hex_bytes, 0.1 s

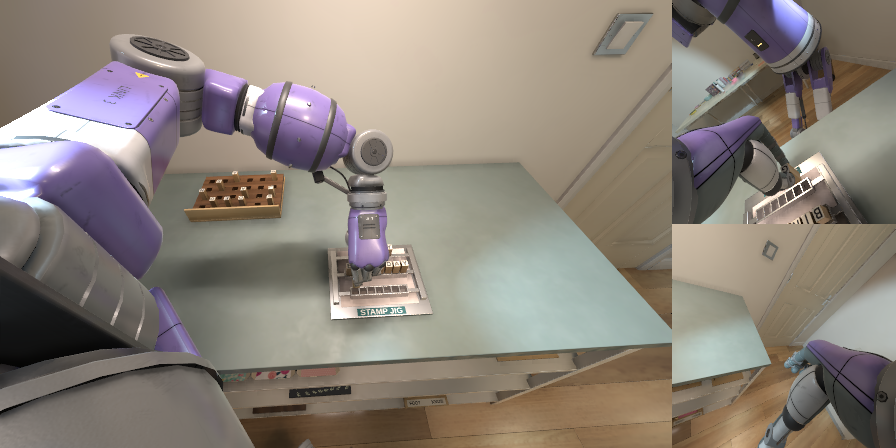R 435 209 -23, 0 100 0, 72 0 69, 96, tips 15 -12 123, 21 106 124, 4 106 125, -13 107 122. L 40 431 266, 0 100 0, -6 0 100, 2, tips 15 -35 124, 16 -59 125, 7 -45 62, -11 -43 56. Base. Head 46 47. Camera 526, 0 74 68, 100 0 0

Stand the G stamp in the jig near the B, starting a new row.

8008008008008008000008008008008008008008008008008008008007F5806861800800800FFF800800800800800800800800800800800800800800800800800
